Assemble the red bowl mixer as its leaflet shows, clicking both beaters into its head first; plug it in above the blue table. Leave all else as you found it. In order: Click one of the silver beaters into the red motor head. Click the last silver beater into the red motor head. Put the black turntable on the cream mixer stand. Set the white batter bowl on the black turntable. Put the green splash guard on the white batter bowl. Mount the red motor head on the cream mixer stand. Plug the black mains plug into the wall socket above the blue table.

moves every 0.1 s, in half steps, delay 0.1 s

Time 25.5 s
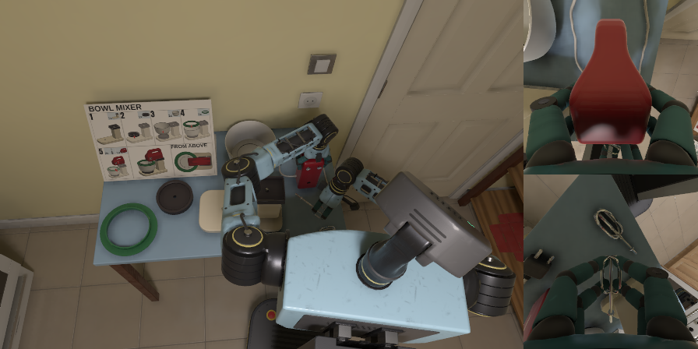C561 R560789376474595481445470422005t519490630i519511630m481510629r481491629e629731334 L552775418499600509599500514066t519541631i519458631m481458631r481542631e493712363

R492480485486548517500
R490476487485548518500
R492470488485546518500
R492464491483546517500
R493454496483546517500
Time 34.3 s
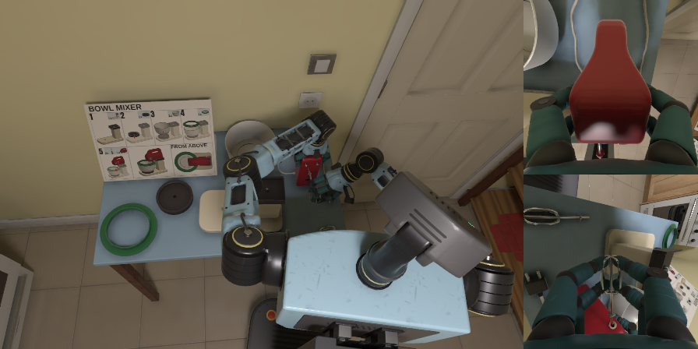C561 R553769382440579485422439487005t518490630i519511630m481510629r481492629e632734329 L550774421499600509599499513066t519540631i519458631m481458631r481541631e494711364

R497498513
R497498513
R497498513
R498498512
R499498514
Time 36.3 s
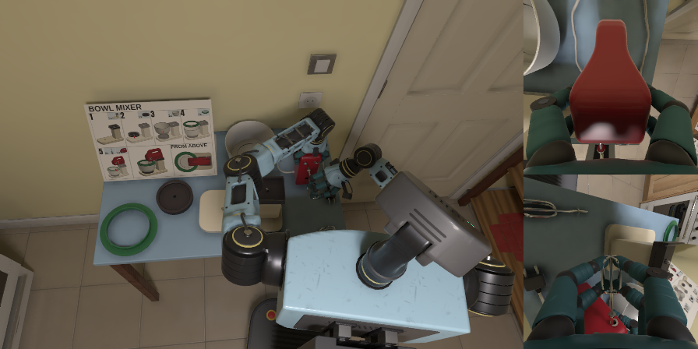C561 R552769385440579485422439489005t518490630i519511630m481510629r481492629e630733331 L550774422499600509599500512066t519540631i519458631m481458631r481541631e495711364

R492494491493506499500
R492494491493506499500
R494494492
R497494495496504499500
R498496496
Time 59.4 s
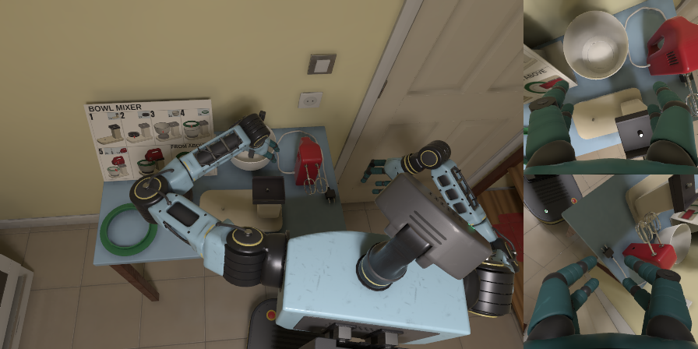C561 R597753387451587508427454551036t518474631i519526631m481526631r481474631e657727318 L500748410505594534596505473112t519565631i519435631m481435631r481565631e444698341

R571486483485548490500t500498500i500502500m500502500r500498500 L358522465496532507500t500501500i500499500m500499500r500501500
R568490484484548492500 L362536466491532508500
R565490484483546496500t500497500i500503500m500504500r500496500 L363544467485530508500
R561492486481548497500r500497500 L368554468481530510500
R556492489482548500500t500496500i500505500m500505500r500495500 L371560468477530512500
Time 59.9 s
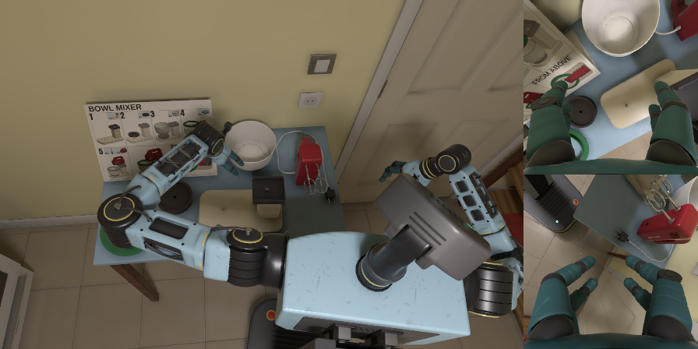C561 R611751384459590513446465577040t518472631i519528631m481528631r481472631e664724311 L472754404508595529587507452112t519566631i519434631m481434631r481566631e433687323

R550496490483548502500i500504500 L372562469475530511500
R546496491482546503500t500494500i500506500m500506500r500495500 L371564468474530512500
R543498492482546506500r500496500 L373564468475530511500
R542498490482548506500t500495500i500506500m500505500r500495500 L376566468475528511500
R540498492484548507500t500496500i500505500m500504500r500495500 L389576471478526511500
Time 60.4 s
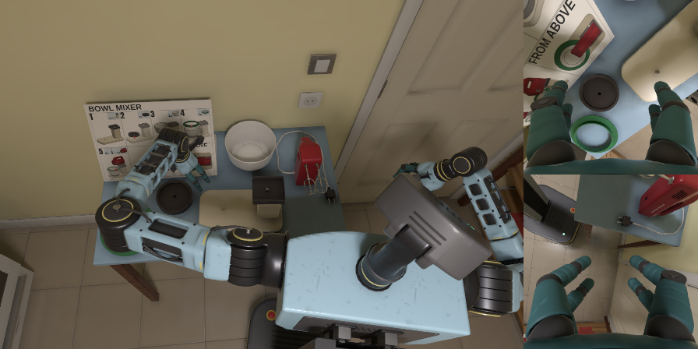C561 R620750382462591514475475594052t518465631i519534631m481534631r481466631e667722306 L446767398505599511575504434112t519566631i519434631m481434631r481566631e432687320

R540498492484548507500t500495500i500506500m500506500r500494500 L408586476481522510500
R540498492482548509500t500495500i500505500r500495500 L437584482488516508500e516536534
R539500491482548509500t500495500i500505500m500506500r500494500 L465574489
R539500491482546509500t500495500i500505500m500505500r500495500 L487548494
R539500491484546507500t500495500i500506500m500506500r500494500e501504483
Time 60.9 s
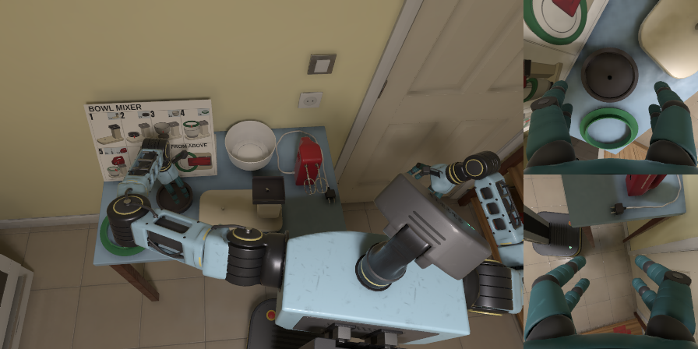C561 R628750381461591516509486599066t518459631i519541631m481541631r481459631e669722301 L431783394501600500566499425112t519566631i519434631m481434631r481566631e434693325

R540498492484546507500t500495500i500505500m500505500r500495500 L501508498500500503500
R538498492484544507500t500496500i500505500m500505500r500495500
R532498493486538507500
R525498495489530504500
R515500494493518502500
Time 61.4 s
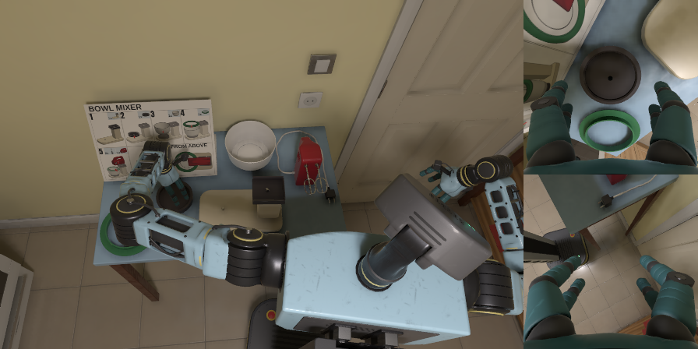C561 R635749380461590518539498592078t518453631i519547631m481547631r481453631e670722298 L431785394500600500566500425112t519566631i519434631m481434631r481566631e435695326

hold
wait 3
Lt500501499i500498499m500498499r500502499
Lt500509496i500491496m500491496r500509496
Lt500519489i500481489m500481489r500519489
Lt500524484i500475484m500475484r500525484
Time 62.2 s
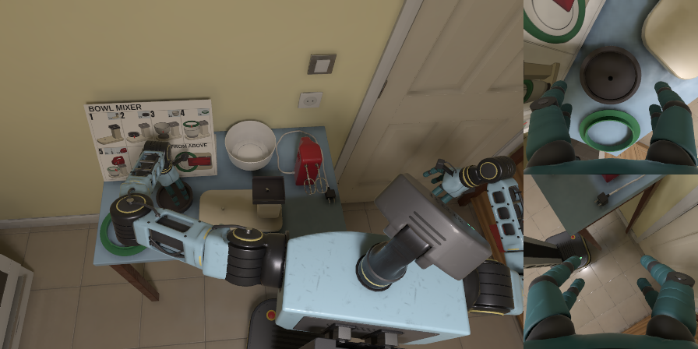C561 R637749380462591518544500590079t518453631i519548631m481548631r481452631e670722297 L431785394500600500566500425112t519568630i519432630m481432630r481568630e435695326

Lt500520486i500479485m500479485r500521485
hold
hold
Lt500501499
hold
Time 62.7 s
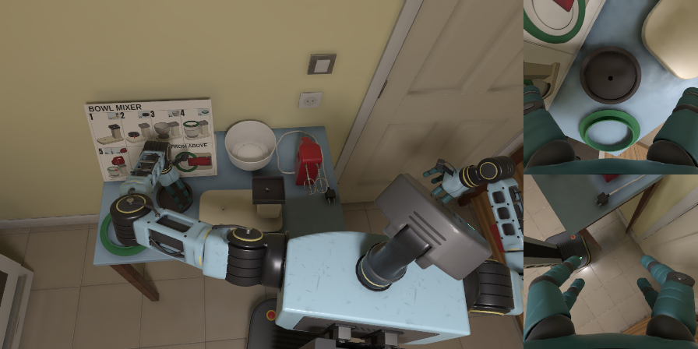C561 R637749380462591518544500590079t518453631i519548631m481548631r481452631e670722297 L431785394500600500566500425112t519594613i519406613m481407614r481592615e435695326

L500514497t500498501i500502501m500503502r500497502
L501540498t500493506i500510508m500511509r500488509
L501568498500502500500t500495504i500505504m500506504r500494504
L503586500t500495504i500505504m500504503r500497502
L501588498t500497501i500502501
L501578498i500500499m500498499
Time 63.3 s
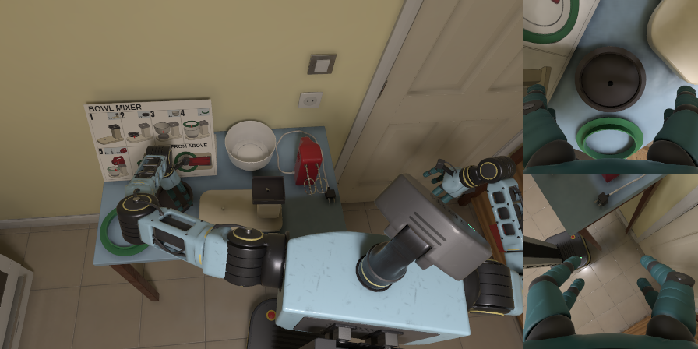C561 R637749379462591518544500590079t518453631i519548631m481548631r481452631e670722297 L431794395500600500565500424112t519589618i519412618m481414619r481585620e438700329

L501558496t500496503i500508505m500509506r500490506
L501534496t500499500i500501500m500501500r500500499
Lt500494504i500507505m500506504r500493504
L501504498t500501499i500498498m500497497r500505497
Lt500490506i500510506m500508504r500490506
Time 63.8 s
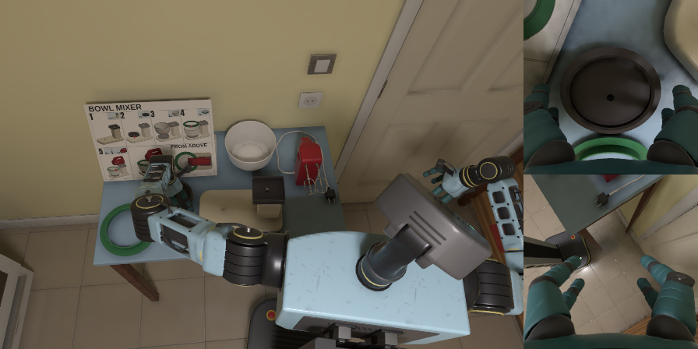C561 R637749380462591518544500590079t518453631i519548631m481548631r481452631e670722297 L431805394500600500565500424112t519584620i519417621m481417621r481582621e442706333

Lt500490507m500508505r500489507
Lt500490506i500510506m500510506r500491505
Lt500487507i500513507m500513508r500487506
Lt500487504i500512505m500513505r500488504
Lt500495502i500501500m500507503r500501500
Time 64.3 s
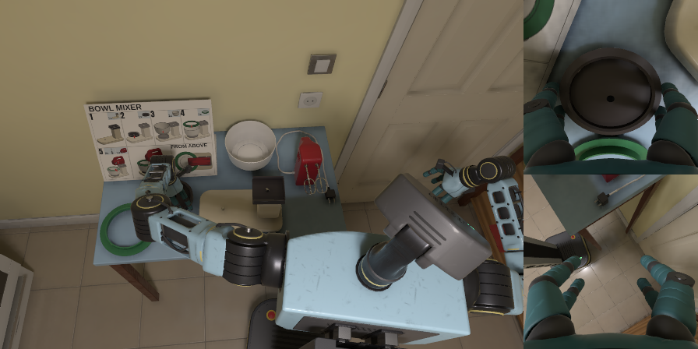C561 R637749380462591518544500590079t518453631i519548631m481548631r481452631e670722297 L431806395500600500565500424112t519572628i519427627m481427627r481572627e442706333

Lt500492503i500514505m500514505r500488505
Lt500483505i500530508m500530508r500472507
Lt500474507i500542508m500542508r500458507
Lt500474506m500541507
Li500541507
Lr500461506
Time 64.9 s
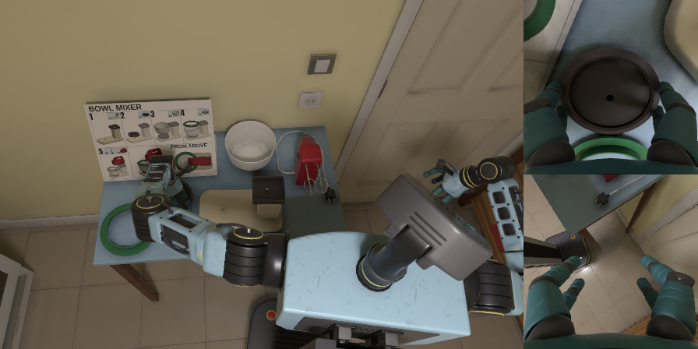C561 R637749379462591518544500590079t518453631i519548631m481548631r481452631e670722297 L431805395500600500565500424112t519568629i519429628m481429628r481569629e442706333

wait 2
L500478497
L503452497
L515424494501504498500
L533410488501510498500
L566426480500518500500
L595452473500526500500
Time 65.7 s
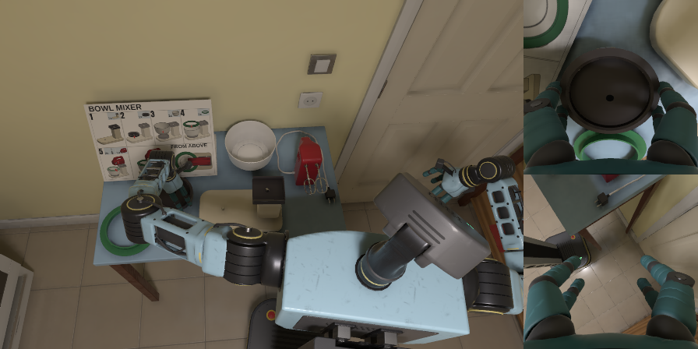C561 R636749380462591518544500590079t518453631i519548631m481548631r481452631e670722297 L432796394500600501564500423112t519568629i519429628m481429628r481569629e438700329

L615476468498532499500
L625490466498534499500
L627494465498534499500
L629496464498534499500
L624498463500534497500
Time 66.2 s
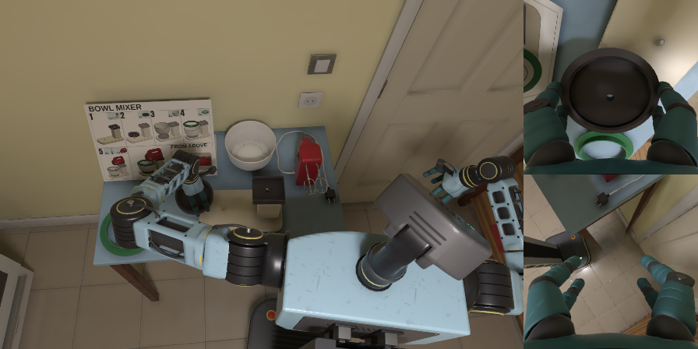C561 R637749380462591518544500590079t518453631i519548631m481548631r481452631e670722297 L453790388499600500547501412112t519568629i519429628m481430628r481568629e435696325

L615500465500532497500e510514516
L590510473501524498500e512514520
L561518483500516500500e513518519
L535518490t499476506i501542507r501462506
L515510494498504499500
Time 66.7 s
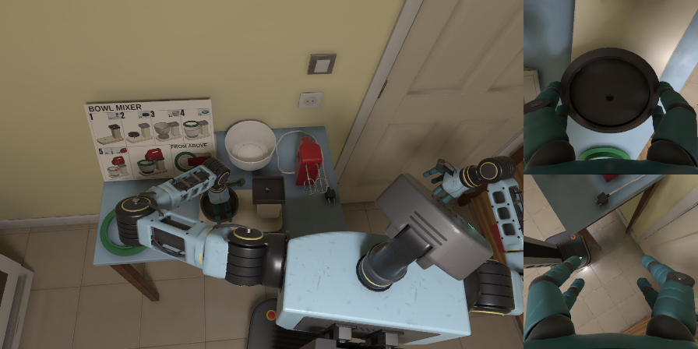C561 R637749379462591518544500590079t518453631i519548631m481548631r481452631e670722297 L474792383500600501529501404112t519568629i519429628m481430628r481568629e437698327

hold
hold
hold
L501500498
L501504498
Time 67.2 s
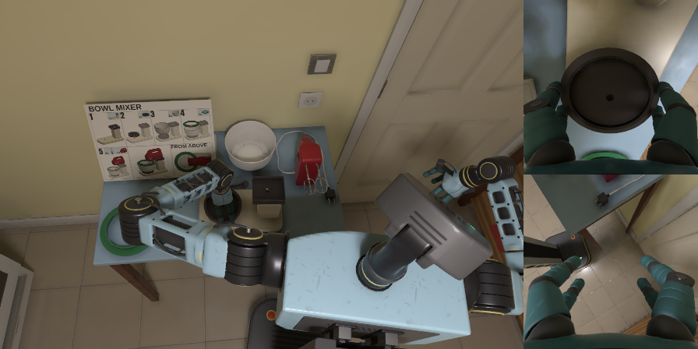C561 R637749379462591518544500590079t518453631i519548631m481548631r481452631e670721297 L476793382500600500527500404112t519568629i519429628m481430628r481568629e437699328

L500508497502500501500
L501512496
L501512496
L500514497
L500514497
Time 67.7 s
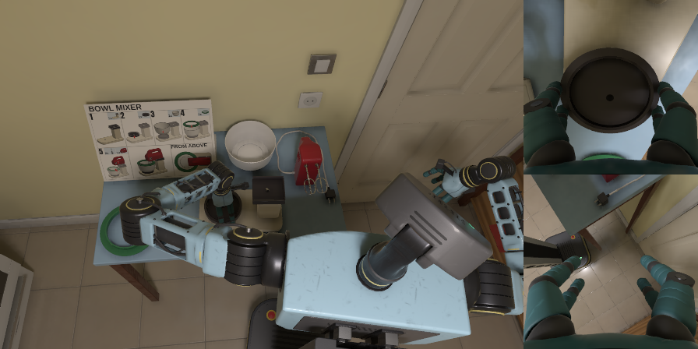C561 R637749380462591518544500590079t518453631i519548631m481548631r481452631e670721297 L476795382500600500527501404112t519568629i519429628m481430628r481568629e438700328

L500514497
L500514497
L501512498
L501508498
hold
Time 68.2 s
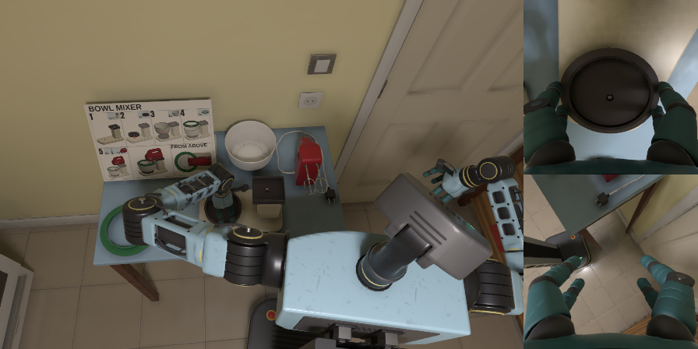C561 R637749380462591518544500590079t518453631i519548631m481548631r481452631e670721297 L476798382500600500527500404112t519568629i519429628m481430628r481568629e438702329

Lt499476506i501543507m501541507r501463506
hold
hold
L501498498
hold
hold
hold
Li501543507m501540507r501463506
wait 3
Lt499478505i501539507m501536507r501467506
Lt499490503i500517505m500516505r500485504
Lt500501500i500499500m500499500r500501500
Lt500502500i500497498m500497498r500502500
Lt500504499i500496497m500496497r500504499
Lt500513492i500486491m500487491r500513492
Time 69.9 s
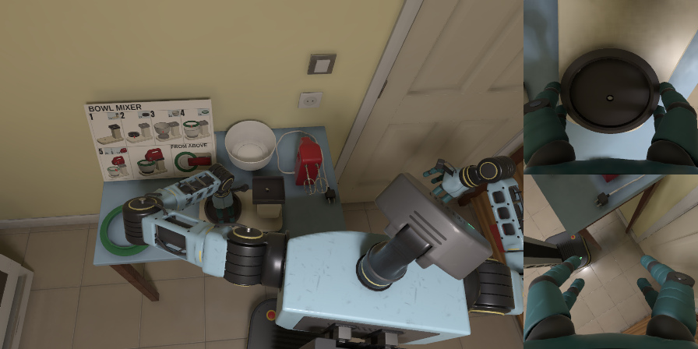C561 R637749380462591518544500590079t518453631i519548631m481548631r481452631e670721297 L476798382500600500527501404112t519571628i519427627m481427627r481571628e439702329

Lt500514490i500484490m500484490r500514490
Lt500509493i500490494m500491494r500509493
Lt500502498i500500499m500500499r500503497
Li500504502r500499500
hold
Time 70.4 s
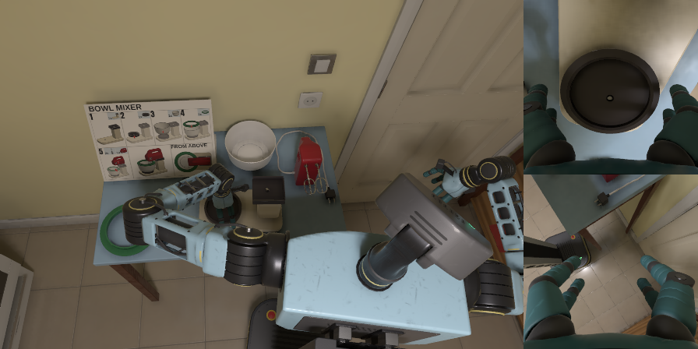C561 R637749380462591518544500590079t518453631i519548631m481548631r481452631e670721297 L476798382500600501527501404112t519582621i519416620m481417620r481582621e439702329

hold
Lm500499500
R501492498e499494502 L500494497e502494501
R501478498e499480502 L500478497e502480501
R500460497e500462503 L500460497e500462500
R500442497e502450504 L500442497e498448499
R500434497e502444504 L500434497e498442499
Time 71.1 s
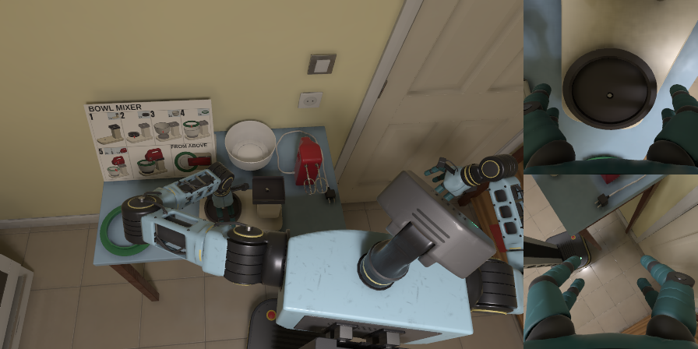C561 R637747380462591518544500590079t518453631i519548631m481548631r481452631e670719297 L476796382500600500527501404112t519582621i519418621m481418621r481581621e438699329

R500434497e501442506 L500434497e498442499
R500438497e500442503 L498438499e500444500
R498446499e499444502 L498446499e503446503
R498460499e497452497 L498460499e506456505
hold
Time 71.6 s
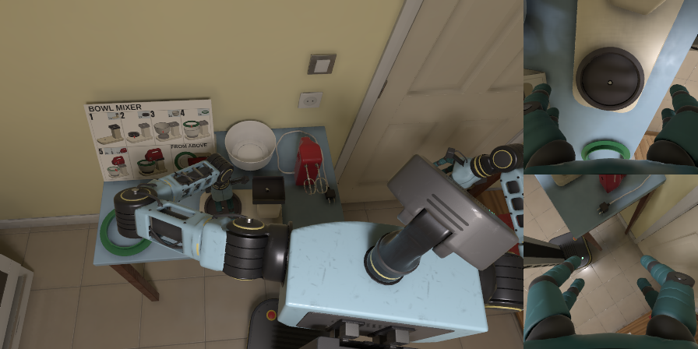C561 R637734380462591518544500590079t518453631i519548631m481548631r481452631e670707297 L476783382500600501527501404112t519582621i519418621m481418621r481581621e438688328

hold
hold
L501498498
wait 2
L503486505504504501500t500498502i500503502m500502501r500497502
L507474516508510499500t500492504i500511506m500510505r500489506
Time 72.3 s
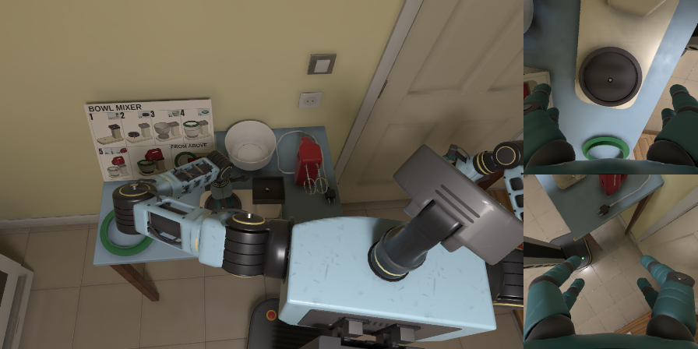C561 R637732380462591518544500590079t518452631i519548631m481548631r481452631e670704297 L476781382500600500527501404112t519582621i519418621m481418621r481581621e439684329

L513466534517518498500t500495504i500505504m500510507r500495504
L517468548524526499500t500488507i500509506m500512507r500491506
L521472556527530499500t500491506i500510506m500510506r500491506
L521474559530532499500t500489505i500511505m500511504r500490505
L523474560533532498500t500490503i500511504m500510503r500489504
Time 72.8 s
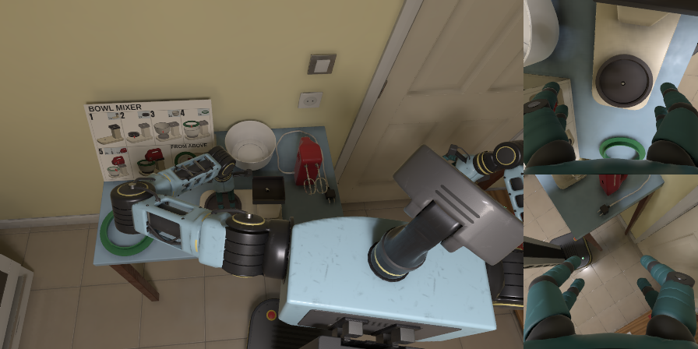C561 R637732380462591518544500590079t518452631i519548631m481548631r481452631e670704297 L479775389501599512515511402112t519571628i519427627m481430628r481572628e438683329

L524474562533534498500t500490501i500510502m500512501r500490501
L524474562533534498500t500486501i500515501m500513501r500486501
L523474563533534498500t500488500i500513500m500512500r500488500
L521474562533534498500t500488500i500512500m500512500r500488500
L521474562533532498500t500488500i500511500m500511500r500488500
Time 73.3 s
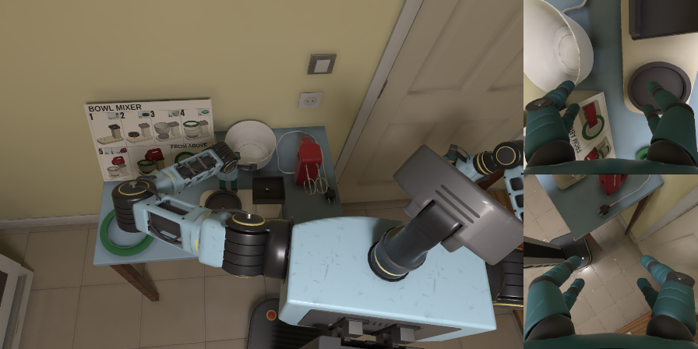C561 R637732380462591518544500590079t518452631i519548631m481548631r481452631e670704297 L484771402507595532493532406091t519553631i519446631m481447631r481555631e439683330

L520476561531532500500t500488500i500512500m500511500r500488500
L520478558530530499500t500488500i500512500m500511500r500488500
L516480547524526499500t500495500i500512500m500511500r500488500
L513484534518520500500t500495500i500505500m500505500r500495500
L507490519511512499500t500497500i500505500m500505500r500495500
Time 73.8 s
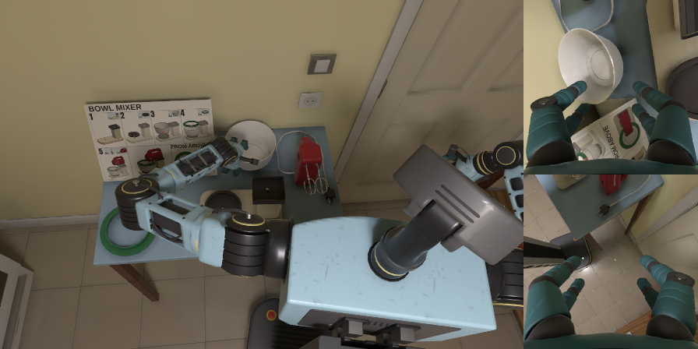C561 R637732380462591518544500590079t518452631i519548631m481548631r481452631e670704297 L488766416517586548472551419057t519536631i519463631m481464631r481537631e440685332

L505494509t500493499i500508499m500508499r500492499
Lt500499500i500501500m500501500r500499500
Li500501500m500501500r500499500
L498498499m500498500
Lr500501500
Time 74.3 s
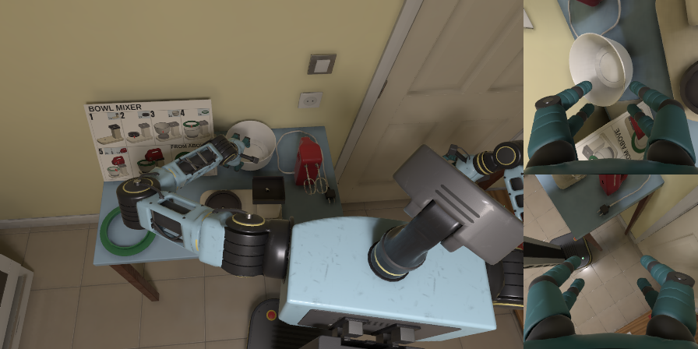C561 R637732380462591518544500590079t518452631i519548631m481548631r481452631e670704297 L489765418520584550470554422050t519533631i519467631m481467631r481533631e440685332

L498502499t500499500i500501500m500501500r500499500
L502520501t500494499i500508499m500509499r500491499
L502542504t500495500i500505500m500505500r500495500
L504566508t500495500i500505500m500505500r500495500e526532522
L504582511502500501500t500497500i500504500m500504500r500496500e534540525
L504588511t500490498i500516496m500516496r500484496
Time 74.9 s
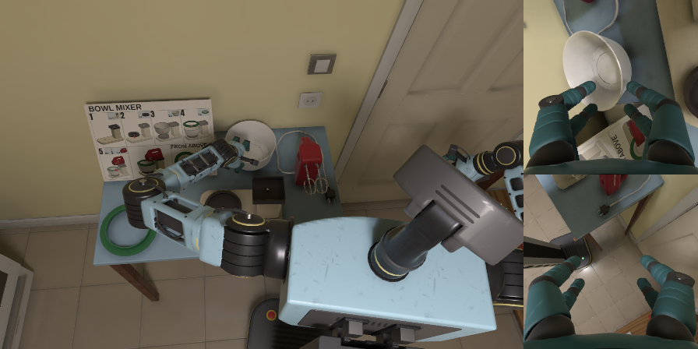C561 R637732380462591518544500590079t518452631i519548631m481548631r481452631e670704297 L489772419520584550470554422039t519528631i519473631m481473631r481527631e442688334

L504584511t500495500i500505500m500505500r500495500
L504572508t500496501i500503501
L503556505t500497500i500504500m500504500r500496500
L502536501t500491497i500513496m500513496r500487496
Lt500499500i500499501m500499501r500501501
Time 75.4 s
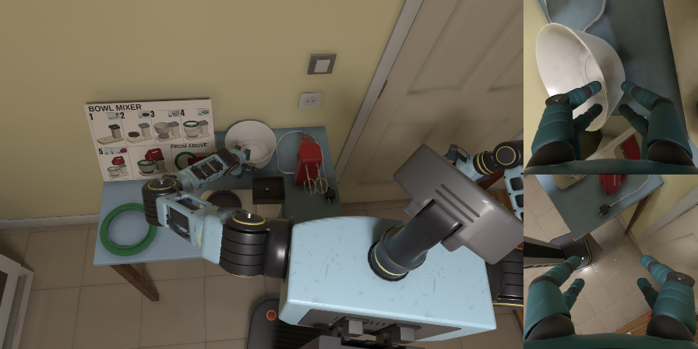C561 R637732380462591518544500590079t518452631i519548631m481548631r481452631e670704297 L490787422520584551469554422023t519520631i519482630m481481630r481519630e450696338

Lt500502501
Lt500499502i500500503m500500503r500500503
Li500503501m500503501r500497501
Li500505500
Lt500495500i500506500m500506500r500494500
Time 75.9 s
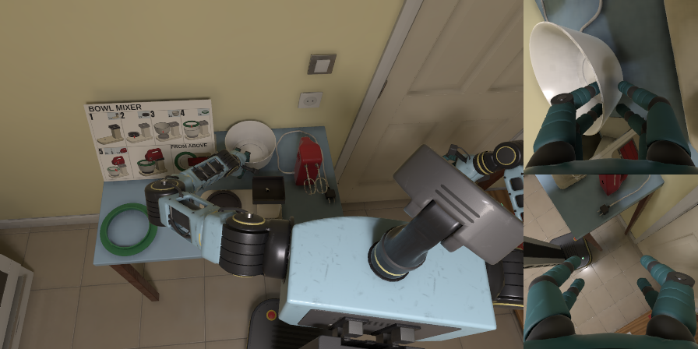C561 R637732380462591518544500590079t518452631i519548631m481548631r481452631e670704297 L490788422519584551469555422015t519516631i519485631m481485631r481515631e451697338

Lt500495500i500506500m500505500r500495500
Lt500495500i500506500m500505500r500495500
Lt500495500i500506500m500506500r500494500
Lt500495500i500501500m500506500r500495500
Lt500495500i500500499m500501500r500499500
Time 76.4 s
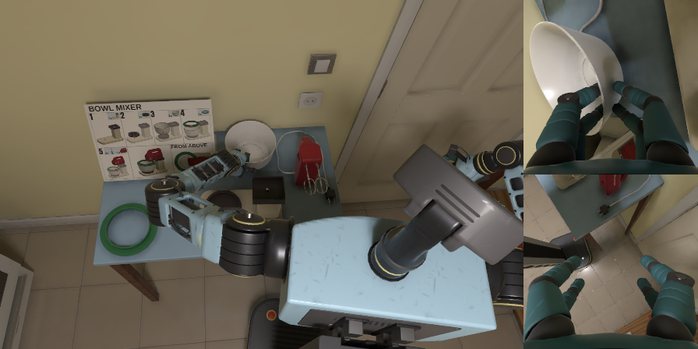C561 R637732380462591518544500590079t518452631i519548631m481548631r481452631e670704297 L490788422519584551469554422003t519509631i519491632m481491632r481509632e451697338

Lt500495498i500510496m500509496r500491496
Lt500488493i500524487m500522487r500479488
Lt500481488i500534478m500533478r500469479
Lt500480487i500534476m500534476r500468477
Li500533477m500533477r500469479
Lt500481489
R501500496
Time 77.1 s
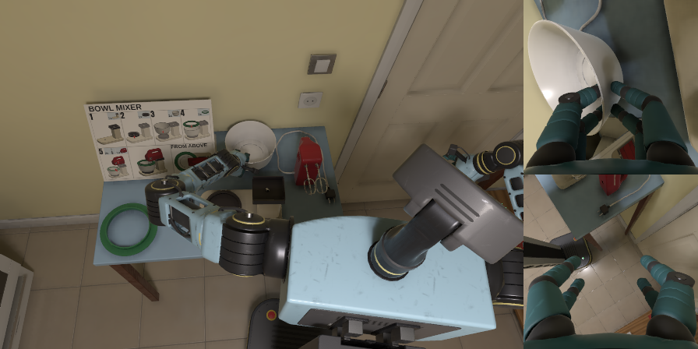C561 R637732380462591518544500590079t518452631i519548631m481548631r481452631e670704297 L490789422519584551469554422000t519507629i519493631m481492631r481506630e451697339

hold
hold
L500496500
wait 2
L500496497
hold
R500498497
hold
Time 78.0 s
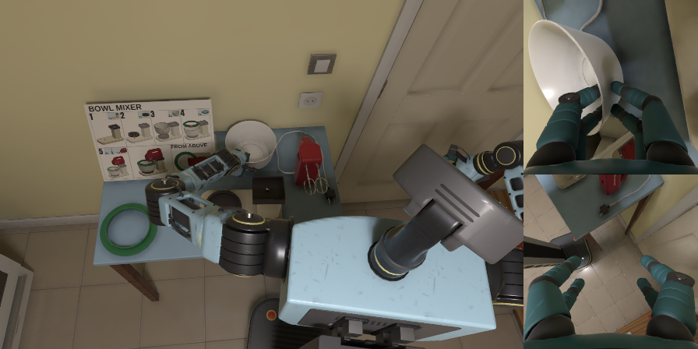C561 R637732380462591518544500590079t518452631i519548631m481548631r481452631e670704297 L490788422519584550469554422000t519507629i519493631m481492631r481506630e451697339

L498482493t499482490m500533476
L496456489
L492426472501496498500
L488406451501486498500
L486410426501474498500
L485432405501462498500
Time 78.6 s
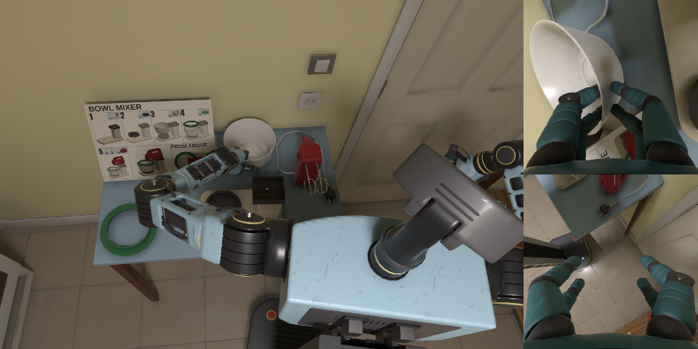C561 R637732380462591518544500590079t518452631i519548631m481548631r481452631e670704297 L489780418518584551471554421000t519507629i519493631m481492631r481506630e445692335

L489458395501456498500
L490476396503450500500
L494484401503448500500
L494490410503448500500
L494494417503448500500
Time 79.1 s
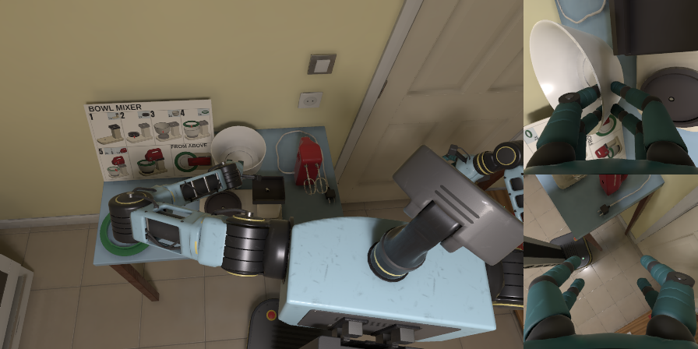C561 R637732380462591518544500590079t518452631i519548631m481548631r481452631e670704297 L486771399502585553496553416000t519507629i519493631m481492631r481506630e437685324

L494498425503448500500m500534475r500470480
L495500431503446500500e504514495
L497504435503446500500
L497506438503446500500
L496506439502448501500
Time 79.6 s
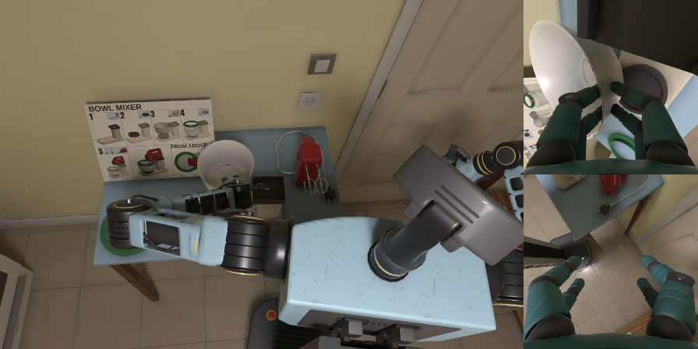C561 R637732380462591518544500590079t518452631i519548631m481548631r481452631e670704297 L484771384484584551526554420000t519506629i519493631m481492631r481506630e436687321

L502508434502452501500
L513510425502456501500
L525512422502466501500
L530512426
L529508443502490501500
